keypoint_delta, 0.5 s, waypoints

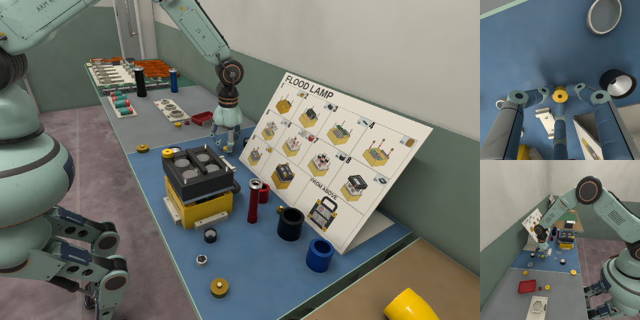R -22 442 775, 0 100 0, 97 0 -26, 20, tips 0 -18 147, 16 9 147, -16 9 147. Base. Camera 459, 3 53 84, 100 -5 0

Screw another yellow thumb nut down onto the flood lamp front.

R502442471514500485485500513t500511494i485492491m515491491 B500500500
